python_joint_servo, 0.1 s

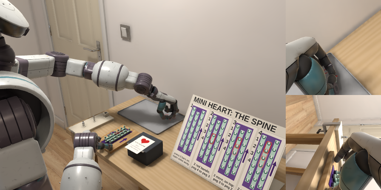R joints 25 14 -50 127 12 -54 -62, 463 191 29, 76 20 -62, -20 98 7, 43, tips 13 15 151, 21 103 153, 8 55 93. L joints 92 44 -87 86 50 -45 52, 853 184 25, 1 -11 -99, -99 12 -2, 0, tips 24 -47 134, 28 -63 135, 9 -55 82. Torso joints 475. Camera 20 -893 832, 48 76 -44, 83 -55 -5
right.servo_j([0.442, 0.248, -0.880, 2.214, 0.218, -0.935, -1.088])
right.gripper.move(0.043)
right.move_thumb(0.013, 0.015, 0.151)
right.move_index(0.021, 0.103, 0.153)
right.move_middle(0.008, 0.055, 0.093)
left.servo_j([1.611, 0.765, -1.525, 1.507, 0.875, -0.782, 0.906])
left.gripper.move(0.000)
left.move_thumb(0.024, -0.047, 0.134)
left.move_index(0.028, -0.063, 0.135)
left.move_middle(0.009, -0.055, 0.082)
torso.move(0.475)

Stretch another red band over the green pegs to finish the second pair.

right.servo_j([0.449, 0.248, -0.882, 2.192, 0.228, -0.947, -1.089])
right.gripper.move(0.041)
right.move_thumb(0.023, 0.015, 0.152)
right.move_index(0.027, 0.099, 0.154)
right.move_middle(0.009, 0.055, 0.093)
left.servo_j([1.627, 0.784, -1.544, 1.490, 1.011, -0.717, 0.704])
left.move_thumb(0.024, -0.051, 0.132)
left.move_index(0.028, -0.060, 0.134)
left.move_middle(0.009, -0.055, 0.084)
